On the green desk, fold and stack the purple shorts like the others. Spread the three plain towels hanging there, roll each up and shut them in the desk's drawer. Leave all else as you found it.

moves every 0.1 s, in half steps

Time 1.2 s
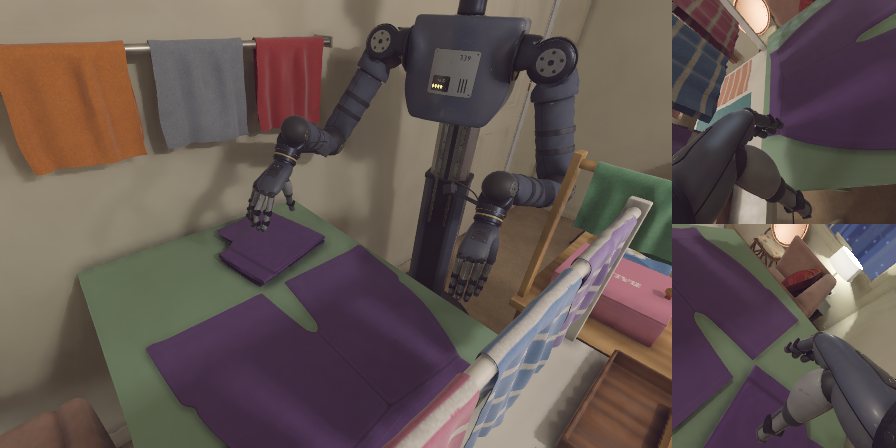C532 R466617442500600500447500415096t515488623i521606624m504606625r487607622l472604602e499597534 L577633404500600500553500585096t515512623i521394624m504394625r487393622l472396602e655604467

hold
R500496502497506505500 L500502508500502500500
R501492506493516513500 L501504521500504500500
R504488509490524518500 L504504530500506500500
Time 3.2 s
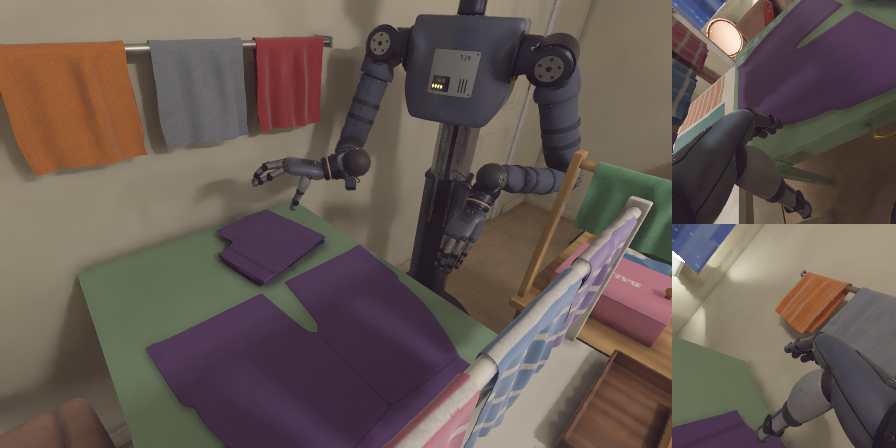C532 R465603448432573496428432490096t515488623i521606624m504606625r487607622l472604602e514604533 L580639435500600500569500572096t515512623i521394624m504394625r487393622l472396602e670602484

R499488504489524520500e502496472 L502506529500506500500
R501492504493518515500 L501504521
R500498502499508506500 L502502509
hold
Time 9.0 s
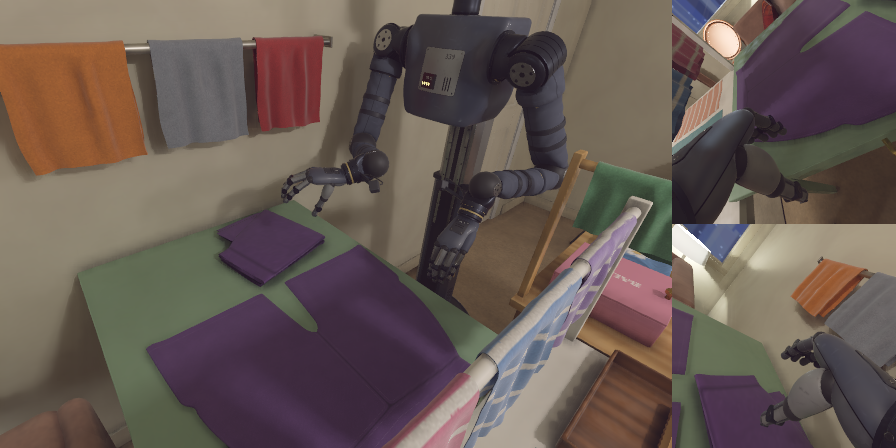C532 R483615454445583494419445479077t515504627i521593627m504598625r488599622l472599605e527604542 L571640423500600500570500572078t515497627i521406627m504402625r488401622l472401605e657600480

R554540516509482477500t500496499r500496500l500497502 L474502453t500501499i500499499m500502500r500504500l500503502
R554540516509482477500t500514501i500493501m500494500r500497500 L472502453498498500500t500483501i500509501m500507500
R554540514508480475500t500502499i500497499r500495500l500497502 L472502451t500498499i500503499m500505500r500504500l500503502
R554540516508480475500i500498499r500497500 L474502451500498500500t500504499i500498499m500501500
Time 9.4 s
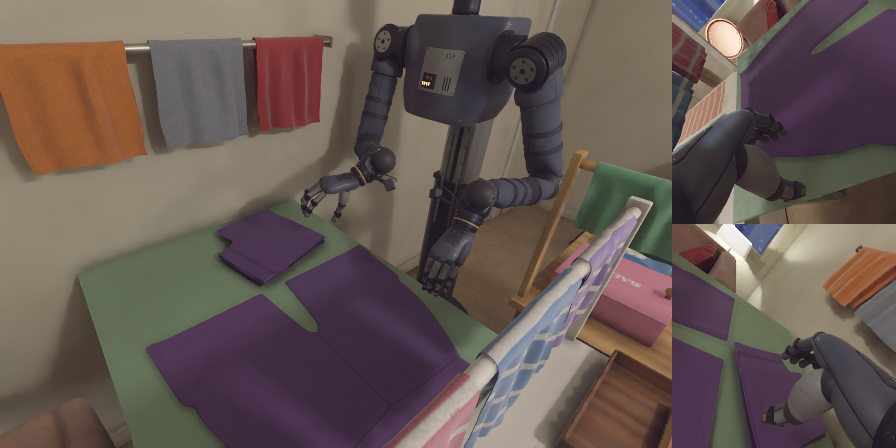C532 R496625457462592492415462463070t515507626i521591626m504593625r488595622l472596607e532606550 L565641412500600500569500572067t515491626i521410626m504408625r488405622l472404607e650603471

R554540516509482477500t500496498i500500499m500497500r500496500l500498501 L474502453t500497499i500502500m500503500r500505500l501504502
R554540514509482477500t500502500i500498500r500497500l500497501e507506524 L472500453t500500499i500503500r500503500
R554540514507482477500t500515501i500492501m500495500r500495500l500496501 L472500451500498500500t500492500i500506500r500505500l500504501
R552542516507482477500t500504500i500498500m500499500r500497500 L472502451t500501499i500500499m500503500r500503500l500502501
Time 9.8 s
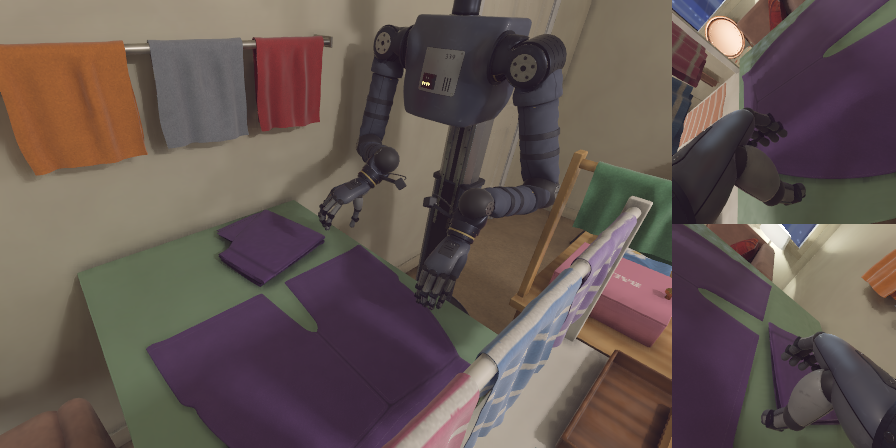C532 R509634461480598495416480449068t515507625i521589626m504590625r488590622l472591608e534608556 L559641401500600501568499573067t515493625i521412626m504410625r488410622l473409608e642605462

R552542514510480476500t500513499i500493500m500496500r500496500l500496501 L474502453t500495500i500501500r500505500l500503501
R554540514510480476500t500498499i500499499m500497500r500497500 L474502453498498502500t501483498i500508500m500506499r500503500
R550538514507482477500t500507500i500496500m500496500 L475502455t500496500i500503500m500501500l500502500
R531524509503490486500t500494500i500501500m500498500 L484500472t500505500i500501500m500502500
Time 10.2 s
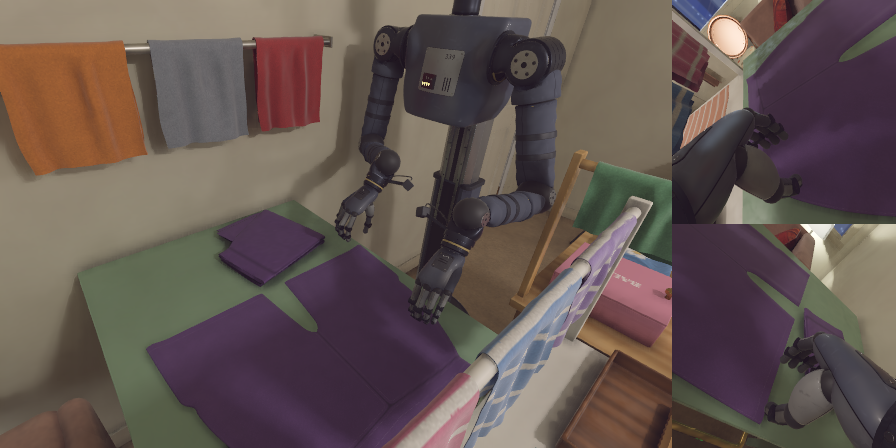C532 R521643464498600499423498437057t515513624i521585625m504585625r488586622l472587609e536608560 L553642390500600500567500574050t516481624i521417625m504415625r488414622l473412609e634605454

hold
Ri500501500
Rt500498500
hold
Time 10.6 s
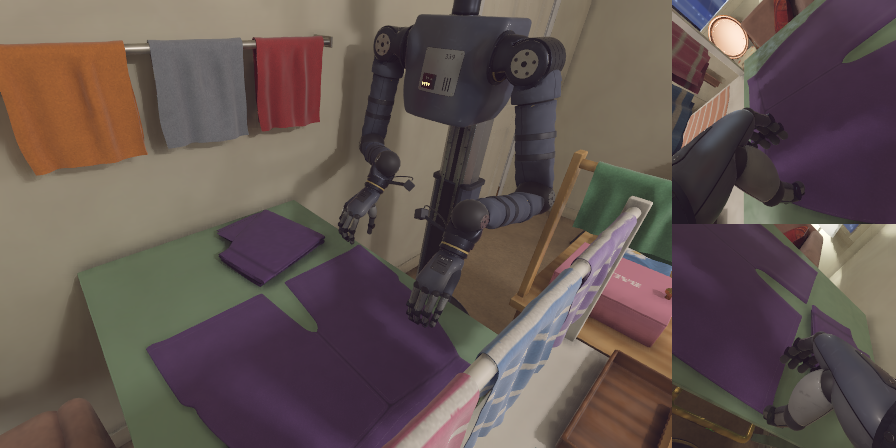C532 R523644465500600500423500436061t515509624i521585625m504585625r488586622l472587609e537608561 L553642389500600500567500574061t515491624i521415626m504415625r488414622l472412609e634605453

hold
L501500496
L506498485e489502502
L513498462498500500500e476504505
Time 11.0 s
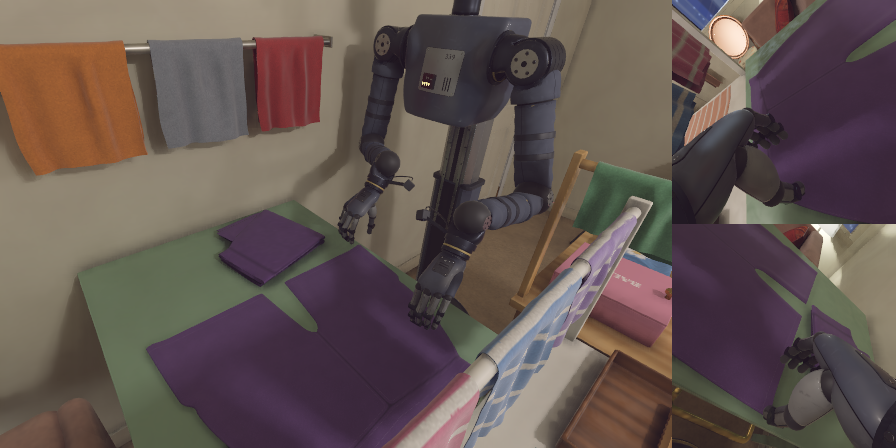C532 R522644464500600500423500436061t515509624i521585625m504585625r488586622l472587609e536608561 L553641387500600500567500574061t515491624i521415626m504415625r488414622l472412609e633605453

L524500440496500499500e467504503
L535504428496500499500e458506503
L542510425496502499500e450506505
L544518434498502502500e448504504
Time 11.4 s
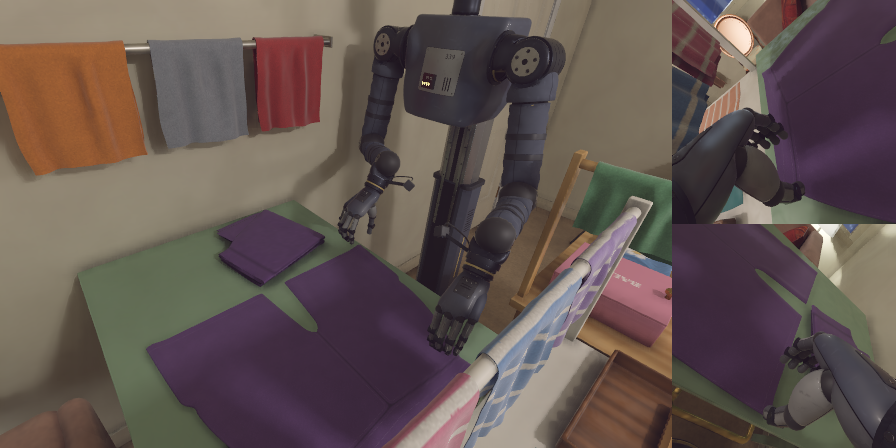C532 R522644464500600500423500436061t515509624i521585625m504585625r488586622l472587609e536608561 L561643371500600497568502573061t515491624i521415626m504415625r488414622l472412609e624606454

L542524450500502502500e452502505
L534528467500504502500e457500507
L523524481500504502500e466500507
L514516491500502502500e478500505
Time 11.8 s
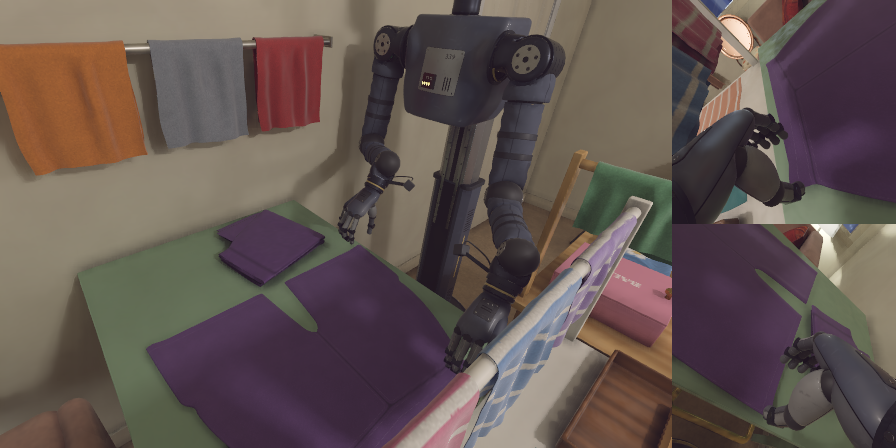C532 R522644464500600500423500436061t515509624i521585625m504585625r488586622l472587609e537608561 L568649364498600498570503572061t515491624i521415626m504415625r488414622l472412609e614606455

L507508497
hold
hold
R502520500 L500510500
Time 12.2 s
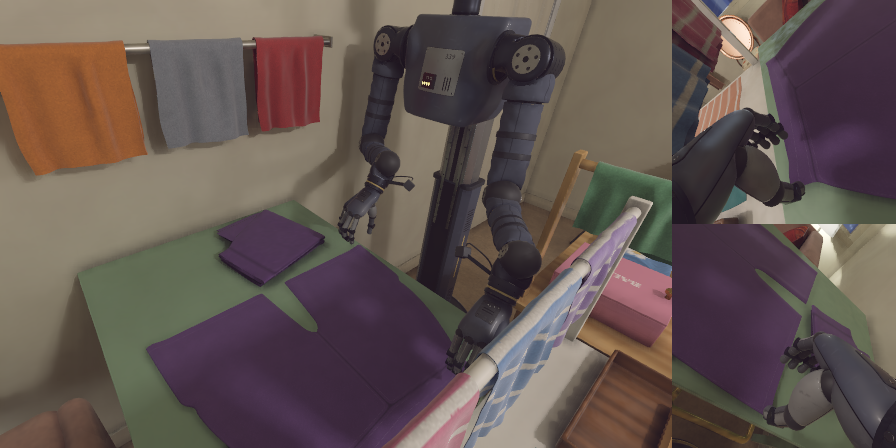C532 R522645464500600499423500436061t515509624i521585625m504585625r488586622l472587609e537608561 L568650364498600497570504572061t515491624i521415626m504415625r488414622l472412609e613606455

R502540500500500502500 L500520500e513500497
R502542500 L500522500e520500494
R502536500497500503500 L500520500e517500496
R502532500 L500518502e515500497
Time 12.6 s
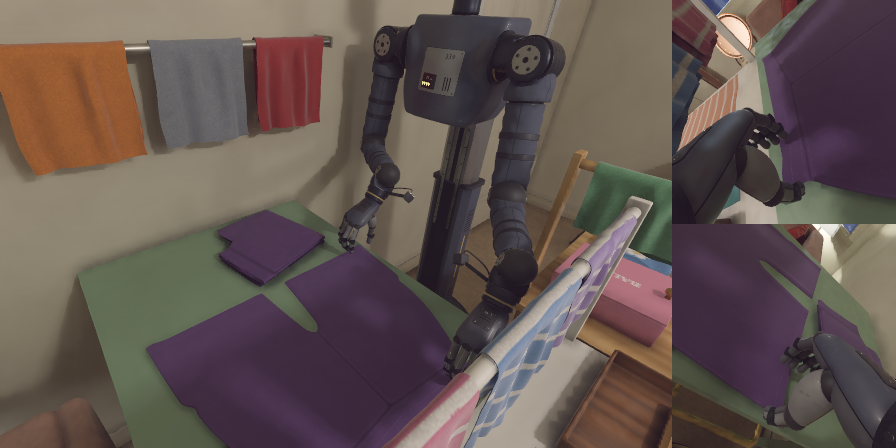C532 R523654464498600499423498436061t515509624i521585625m504585625r488586622l472587609e537608562 L568654364498600498570503572061t515491624i521415626m504415625r488414622l472412609e616606454

R502526502498500502500 L500516500500498500500e515500495
R500520500 L500516500e515498495
R500518500 L500514500e515498495
R500512500 L500512500e516498493
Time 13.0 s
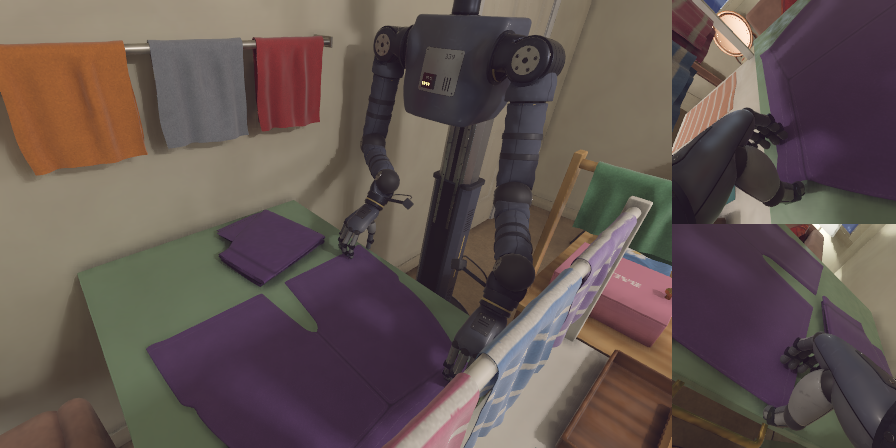C532 R523658464498600498423497436061t515509624i521585625m504585625r488586622l472587609e538608563 L568658364498600497569503572061t515491624i521415626m504415625r488414622l472412609e620606453

R500508500 L500512502e513498495
R500504500
hold
hold
Rt500501500r500497500l500497500 Lt500498500i500503500m500502500r500502500l500502500
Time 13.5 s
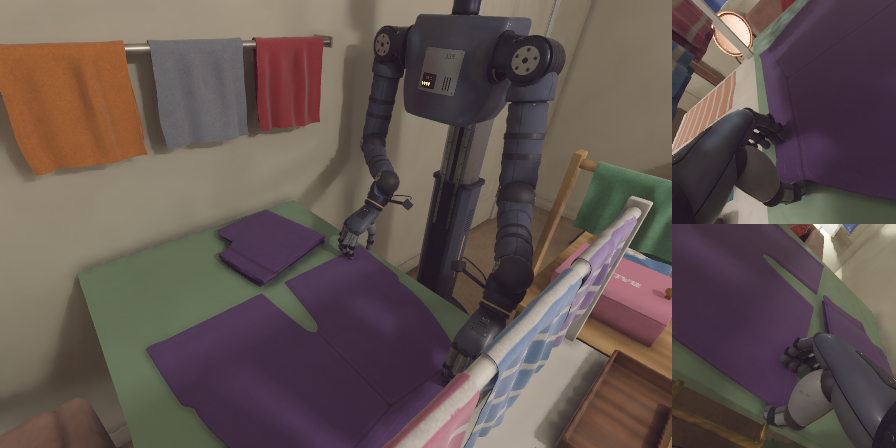C532 R523658464498600498423497436061t515509624i521585625m504585625r488585622l472587609e538608563 L568659364498600497569504572062t515492624i521415625m504415625r488414622l472412609e621605452

Rt500507500i500497500m500498500r500494500l500494500 Lt500489500i500505500r500506500l500506500
Rt501515499i500493500m500496500 Lt501479498i500510500m500505500
Rt502524497i500488499m500494499 Lt501473496i500513499m500508499r500505500l500504500
Rt502526495i500486498m500491499r500496500l500497500 Lt501482496i500512498m500509499r500505500l500505500
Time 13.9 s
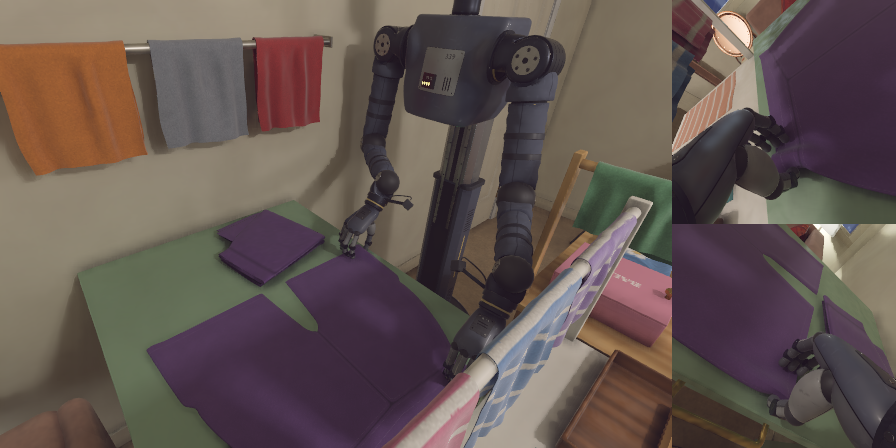C532 R523659464498600498423497436037t516526623i521577625m504580625r488580622l472581609e538608563 L568659364498600497569504572032t516469622i521424625m504421624r488421622l472419609e621605452

Rt501517496i500488498m500490499r500493500l500494500 Lt500494499i500509499m500507500r500508500l500508500
Rt500504500i500493500r500491500l500492500 L502502500t499503501m500505500r500508500l500508500
Rt499497502i500499501m500496500r500495500 Lt499505502i500502500r500505500l500504500
Rt499489503i500504501m500501501r500501500l500501500 Lt499509502i500498500m500499500r500498500l500498500
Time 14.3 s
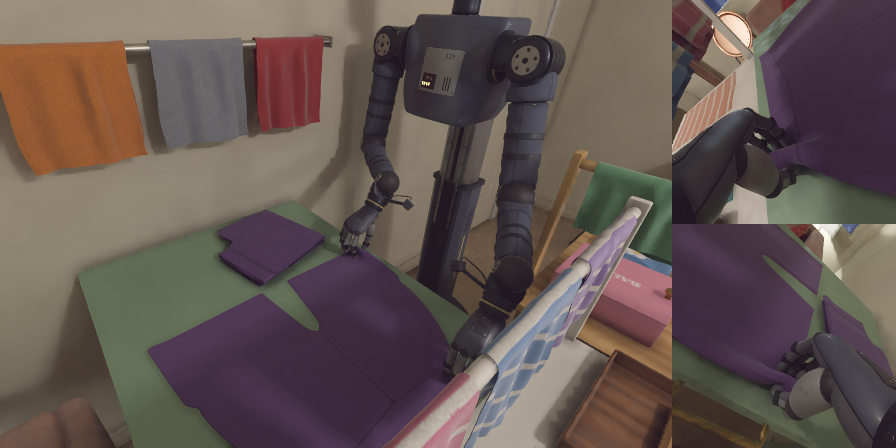C532 R523659464497600498423496436022t516534622i521569625m504573624r488572622l472573609e538608563 L568659364497600497569504572028t516470623i521429625m504426624r488429622l472427609e621605452

Rt499483503i500508501m500505501r500507500l500506500 Lt499514502i500494501m500496501r500493500l500493500
Rt499483502i500510501m500506501r500507500l501508500 Lt499514501i500493501m500495501r500492500l500493500
Rt499488501i500509501m500505501 Li500493501m500495501l500495500
Rt499490500i500507500m500504500 Lt500504500i500494500
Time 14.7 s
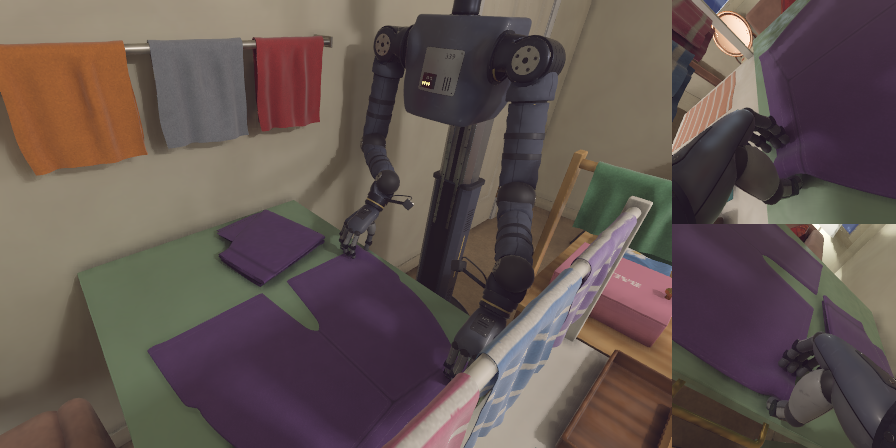C532 R523659464497600498423497436045t515518624i521578626m504578625r488579622l473581609e538608563 L568659364498600497569504572048t515485624i521423625m504421625r488421622l472419609e621605452

Rt500492500 Li500495500
Rt500493500 Lm499498500
Rt500503500i500499500m500499500r500495500l500495500 Lt501495500i500502500m499500500r500506500l500506500
Rt501515499i500493500m500496500 Lt501486499i500507500m500504500
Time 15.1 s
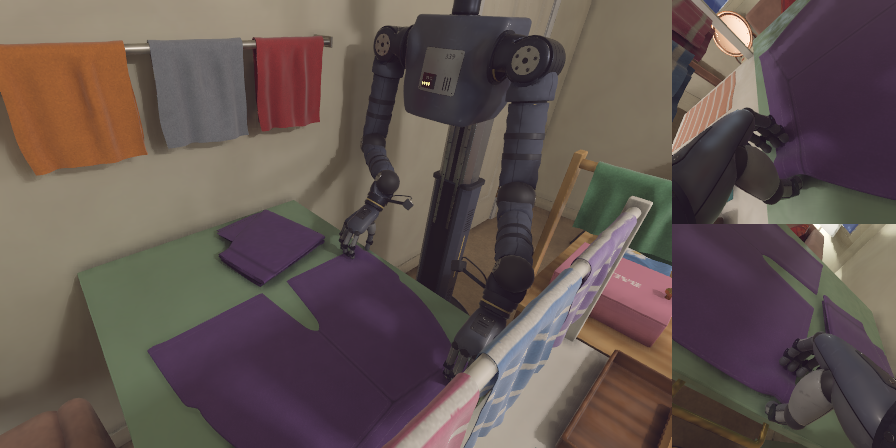C532 R523659465498600498423497436050t515515624i521580625m504580625r488576622l473579609e538608563 L568659364498600497569504572047t515483624i521422625m504420625r488424622l472422609e621605452

Rt502528495i500486498m500493499 Lt502476495i500513498m500507499
Rt503536489i499481496m500490498 Lt502475494i500514498m500508499r500503500l500502500
Rt499491502i500500501m500498501r500501500 Lt501485496i500511498m500507499r500505500l500504500
Rt498478505i500508502 Lt500498500i500505500m500505500r500506500l500506500
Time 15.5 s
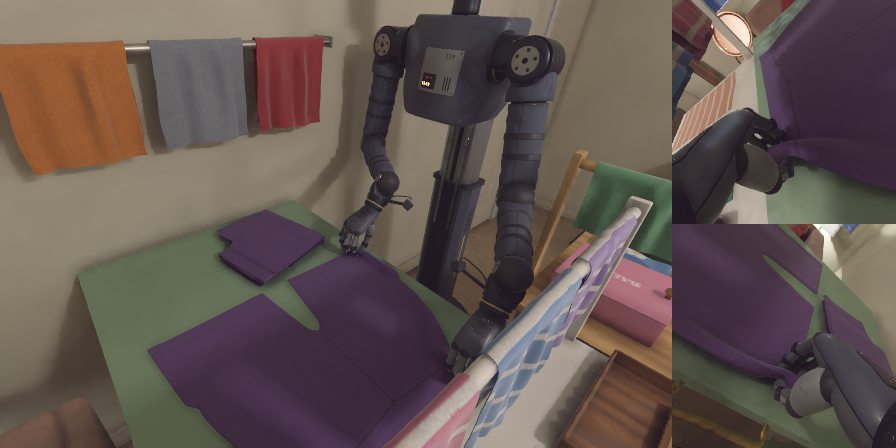C532 R523659464498600498423497436021t516534622i521568624m504573625r488575622l473577609e538608563 L568659364498600497569504572012t517459619i521435624m504429624r488429622l472427609e621605452

Rt498471506i501511502 Lt499505502i500502500m500504500r500506500l500506500
Rt500489501i501508501m500501501 Lt499507503i500500501r500505500l500505500
Rt500495500i501506500 Lt499507503i500499501m500501501
Rt500497500i500503500 Lt499505502r500502500l501503500
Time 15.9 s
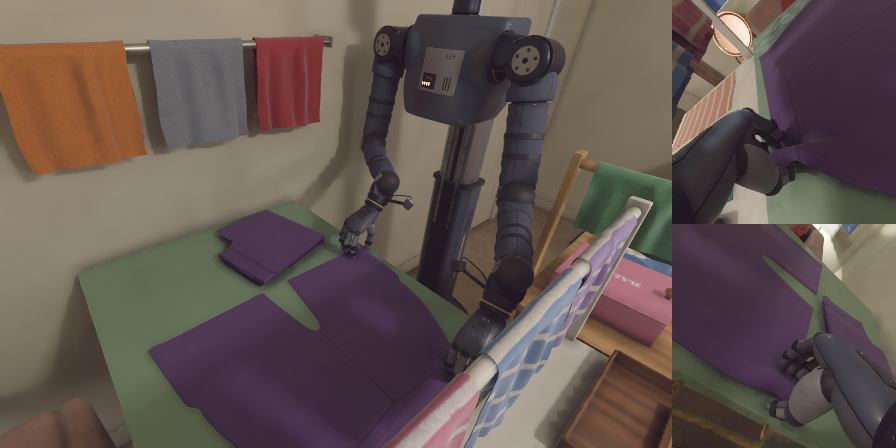C532 R523658464497600498423497436043t515518624i521577626m504575626r488575622l473577609e538608563 L568659364498600497569504572019t516467623i521435625m504431625r488435622l472433609e621605452

Rt500503500i500498500m500499500r500494500l500495500 Lt499504501i500498500l501501500
Rt501514498i499491499m500496499 Lt500506501i500496500m500499500r500496500l500497500
Rt502526494i499485497m500493498l500496500 Lt500509501i500494501m500497500r500492500l500492500
Rt503534489i499482496m500490497l500498500 Lt500509501i500494501m500497500r500492500l500492500
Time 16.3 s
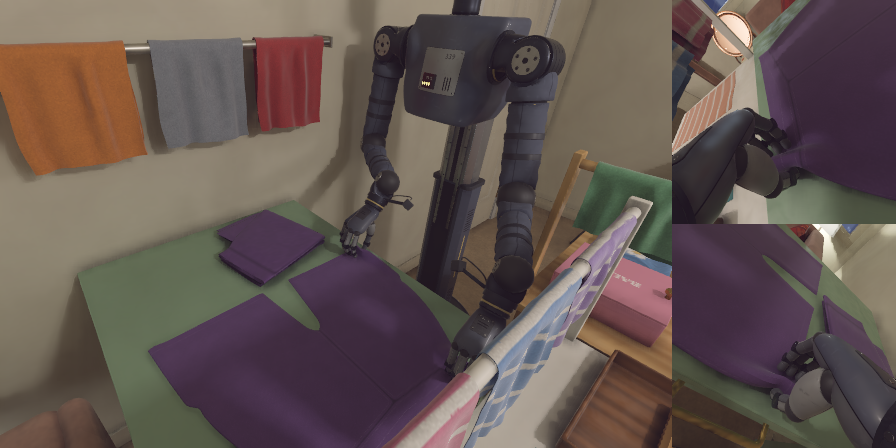C532 R523659464497600498423497436017t516536621i521567624m504570624r488569622l473572609e538608563 L568659364498600497569504572029t515475624i521432625m504429625r488430622l472428609e621605452

Rt499490502i500502501m500502501r500504500l500503500 Li500494501m500497501
Rt498477506i501510503 Li500494501m500498501
Rt498472506i501512502m500507502 Lt500502500i500495501m500498501l500499500
Rt500490501i501509501m499505501 Lt500501500i500495500
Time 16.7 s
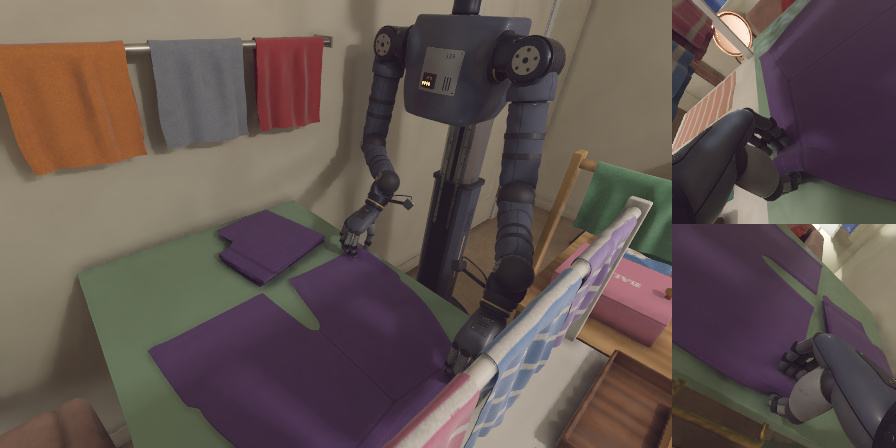C532 R523658465497600498423496436037t515521624i521573626m504573625r488573622l473575609e538608563 L568658364498600497569504572037t515479624i521428626m504427626r488427622l473425609e621605452

Rt500496500i500506500 Li500496500m500499500
hold
Rt500504500i500498500m500499500r500495500l500496500 Lt500495499i500502500m500501500r500505500l500505500
Rt501516497i500491499m501496499 Lt501484497i500508499m500504499
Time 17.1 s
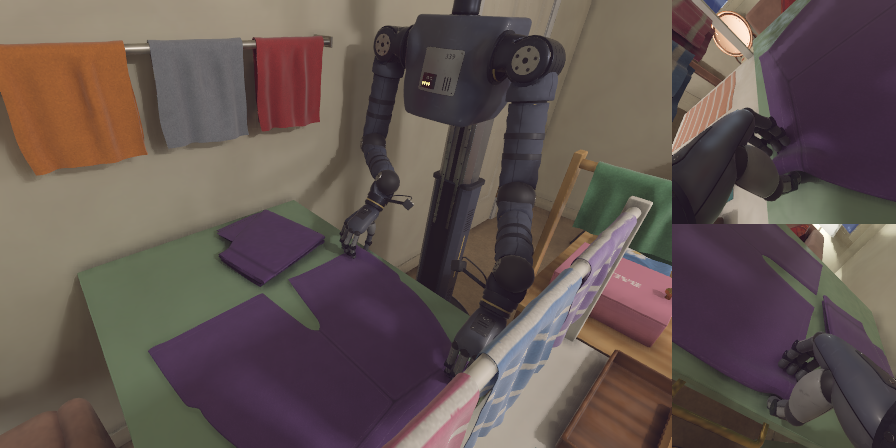C532 R523658465498600498423497436038t515521624i521575626m504574625r488571622l473573609e538608563 L568658364498600497569504572035t515477624i521427625m504427625r488430622l472428609e621605452

Rt503529492i499484497m501492498 Lt502474493i500513497m500507498
Rt504534487i499480495m500490497r500498500l500498500 Lt503475492i499514497m500508498r500503500l500503500
Rt502518494i500487497m500493499r500497500l500497500 Lt501488496i500508498r500504500l500504500
Rt499500501i500495499r500495500l500495500 Lt500501501i500503500m500504500r500505500l500505500
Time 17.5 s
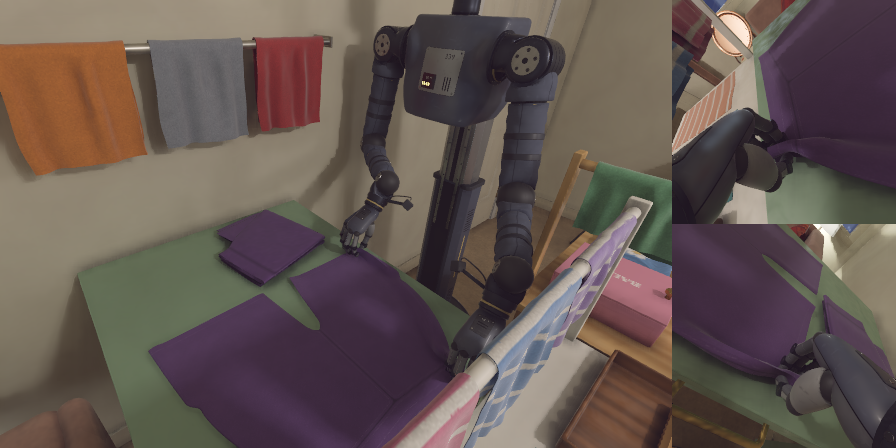C532 R523659464498600498423497436001t517547617i521563624m504565623r488567622l472569609e538608563 L568659364498600497569503572004t517455619i521438623m504434623r488434622l472432609e621605452

Rt498491504i500499500m500500501r500495500l500495500 Lt499506503i500501501m500502501
Rt498489505i500500501m500500501r500496500l500495500 Lt499506503r500503500l500503500
Rt499490504i500501501 Lt499505503i500500501r500503500l500503500
R500500500t500500501i500498500m500499501r500498500 Lt500500501i500501500m500503500
